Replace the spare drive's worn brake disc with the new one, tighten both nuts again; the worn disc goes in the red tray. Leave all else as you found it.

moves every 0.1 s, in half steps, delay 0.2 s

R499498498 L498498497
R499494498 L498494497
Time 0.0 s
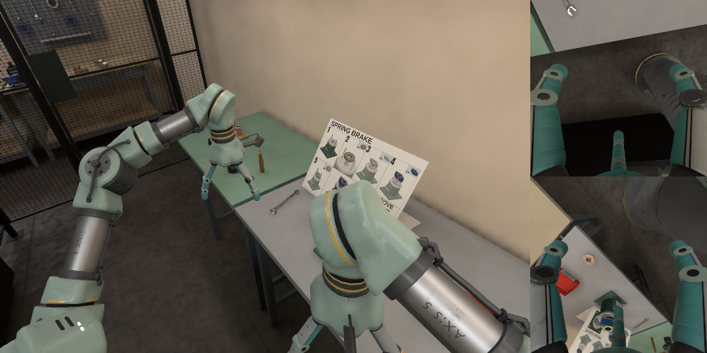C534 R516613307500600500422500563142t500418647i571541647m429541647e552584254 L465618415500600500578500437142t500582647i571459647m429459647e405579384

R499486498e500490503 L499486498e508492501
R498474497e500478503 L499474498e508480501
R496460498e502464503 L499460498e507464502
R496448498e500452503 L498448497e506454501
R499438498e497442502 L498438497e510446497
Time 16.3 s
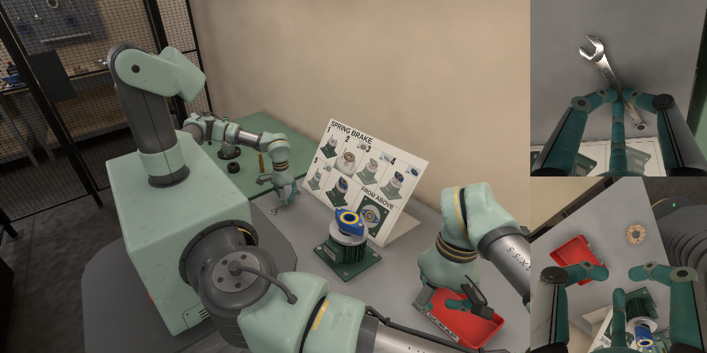C534 R568640335500600500412500547030t500477632i520512633m480512633e563580265 L502684477506600495428508569008t500516647i508494647m492494647e431605491

hold
Lt500493497i492506495m508506495
Li491506495m508506494
Lt500493497i490507494m509507494
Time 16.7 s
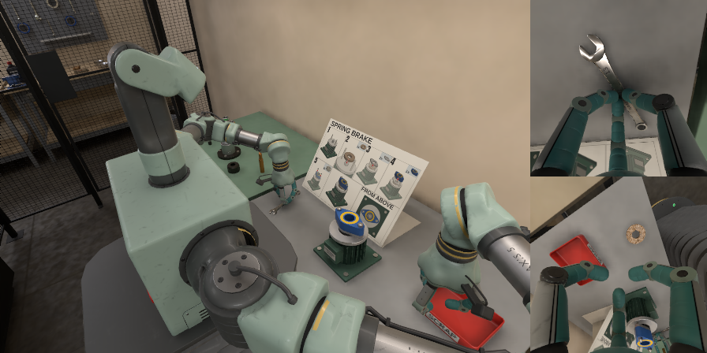C534 R568640335500600500412500547030t500477632i520512633m480512633e563580265 L502684477506600495428508569005t500514646i507495646m493495647e431605491

L497500498t500493497i490508493m511508493
Li489508492m512508492
Lt500492496i488509492m513509491
Lt500491496i487509491
Lt500490495i486510490m514510489
Lt500489495m515511489
L498500499t500489494i484511488m516511488
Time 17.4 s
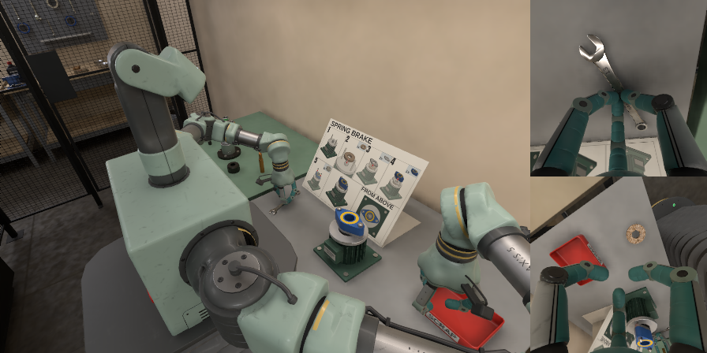C534 R568640335500600500412500547030t500477632i520512633m480512633e563580265 L502684477506600495428508569003t500512645i505495646m494495646e431605491

Lt500488494i483512488m517512487
L498500499500500500500t500487493i483512487m518512486
Lt500486493i482513486m519513485
Lt500485492i481513485m520513484
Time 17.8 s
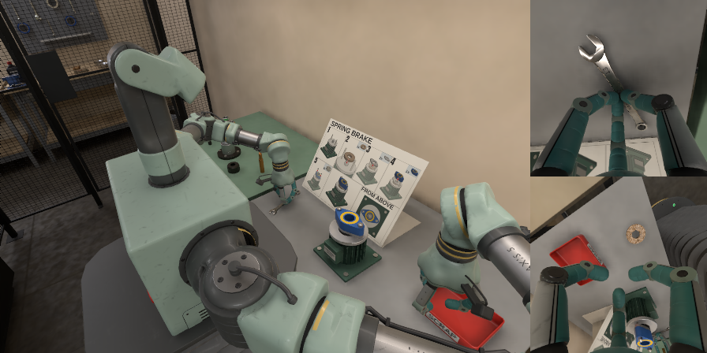C534 R568640335500600500412500547030t500477632i520512633m480512633e563580265 L501684477506600495428508569002t500512645i505495646m494495646e431605491

Li480514484m521514483
Lt500484491i479514483m522514482
Lt500483490i479515482m523515481
Li478516481m524515480
Lt500482489i477516480m524516479
Lt500481489i476517479m525516478
Lt500480488i475517478m526517477
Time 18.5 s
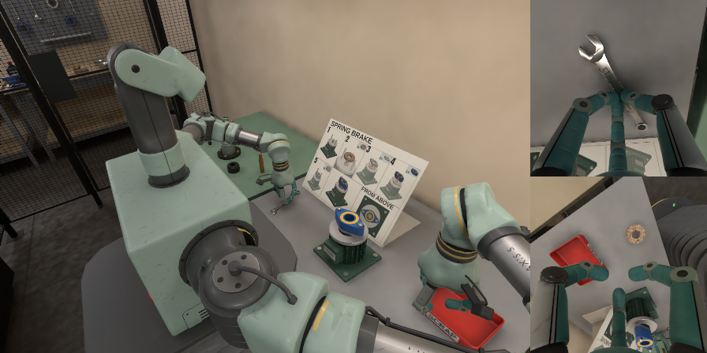C534 R568640335500600500412500547030t500477632i520512633m480512633e563580265 L501684477506600495428508569002t500512645i505495646m494495646e431605491

Li475518477m527517476
Lt500479487i474518476m528518475
Li474518475m528518474
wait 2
L498486499502500501500
L498472499502500504500
L499450497506502506500
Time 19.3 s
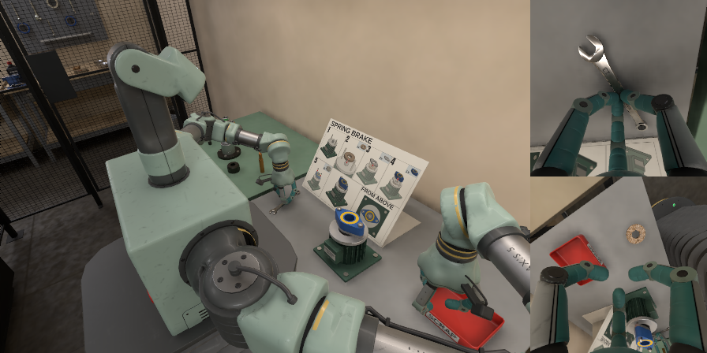C534 R568640335500600500412500547030t500477632i520512633m480512633e563580265 L501684477506600495428507569002t500512645i504494646m494495646e431605491

L501434494508508507500
L505424480509526505500m528517475
L510420464507546504500t500478486
L514428453505564503500
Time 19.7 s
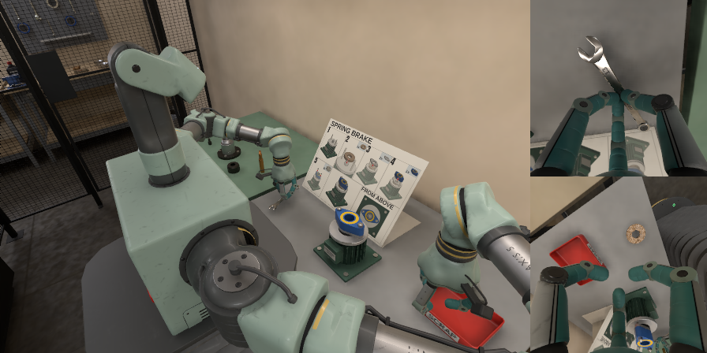C534 R568640335500600500412500547030t500477632i520512633m480512633e563580265 L501676476502600498430503571002t500512645i504495645m494496646e432602491

L517436447503574502500
L517444445502578501500
L517446445502580501500
L515448444502580501500
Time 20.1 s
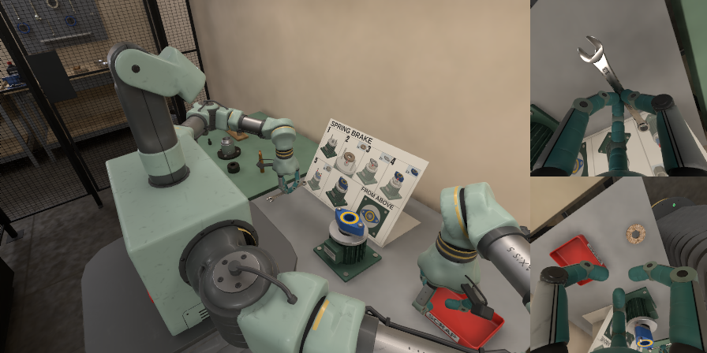C534 R568640335500600500412500547030t500477632i520512633m480512633e563580265 L504665469501600501459500591001t500512645i504495645m494496646e437596492

L517448445502580501500
L517448445501578503500e553458492
L517448445501578503500
L517448445501578503500
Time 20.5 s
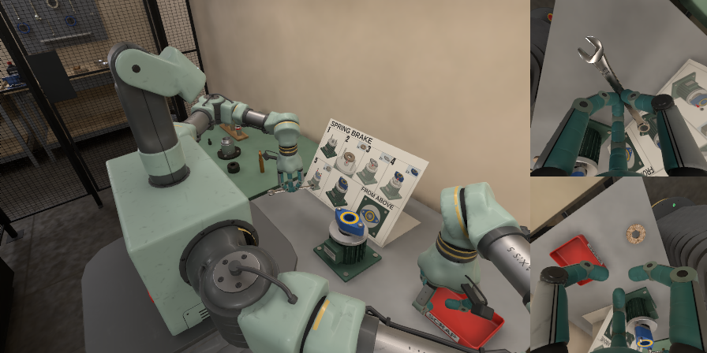C534 R568640335500600500412500547030t500477632i520512633m480512633e563580265 L507656459500600501510499599001t500512645i504495645m494496646e446588492

L517446445500580500500
L517448445500580500500
L515450444500580500500
L516454442502578501500
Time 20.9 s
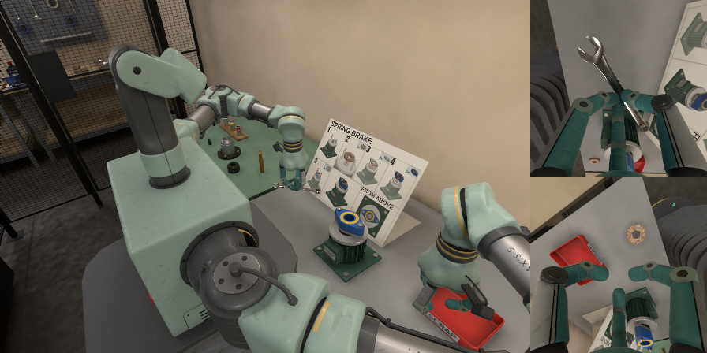C534 R568640335500600500412500547030t500477632i520512633m480512633e563580265 L510648451500600502548498588001t500512645i504495645m494496646e452583490

L516456442502578501500
L518462439501580503500
L518466439501580503500
L520472435501580503500
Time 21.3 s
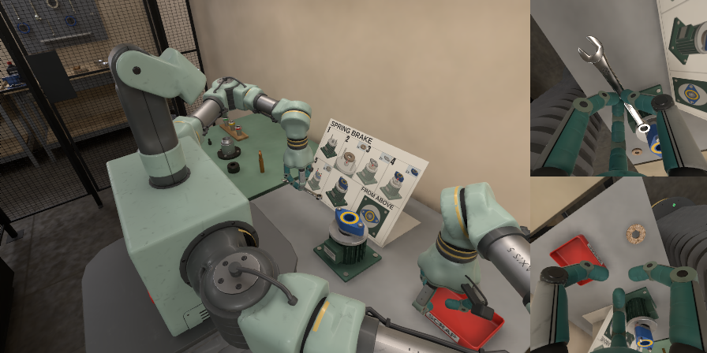C534 R568640335500600500412500547030t500477632i520512633m480512633e563580265 L514640440500600502585498552001t500512645i504495645m494496646e462575486

L520478435502578501500
L521482433500578500500
L519488432499578502500
L520492431501580503500
